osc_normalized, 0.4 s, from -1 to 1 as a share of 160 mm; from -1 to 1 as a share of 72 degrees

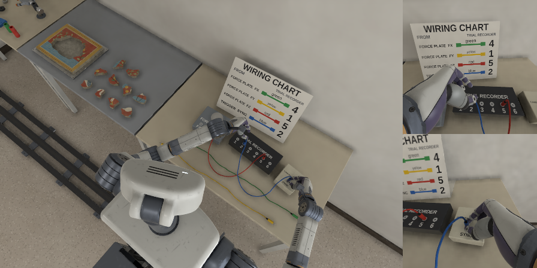R 574 -258 858, 11 63 -77, 97 -23 -4, 0, tips 14 38 124, 16 57 125, 7 45 63, -10 43 56, -22 42 51. L 605 26 948, 17 -55 -82, -96 -29 0, 10, tips 15 -29 124, 15 -65 126, 6 -43 74, -10 -40 66, -21 -39 59. Base. Camera 12 -135 2087, 36 26 -90, 61 -79 2

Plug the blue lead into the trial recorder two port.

[0.002, 0.005, -0.066, 0.000, -0.002, 0.000, 1.00, 0.000, 0.000, 0.000, 0.000, 0.000, 0.000, 0.000, 0.000, 0.000, 0.000, 0.000, 0.000, 0.000, 0.000, 0.000, 0.000, 0.000, 0.000, 0.000, 0.000, 0.000, 0.79, 0.000, 0.000, 0.000, 0.000, 0.000, 0.000, 0.000, 0.000, 0.000, 0.000, 0.000, 0.000, 0.000, 0.000, 0.000, 0.000, 0.000, 0.000]
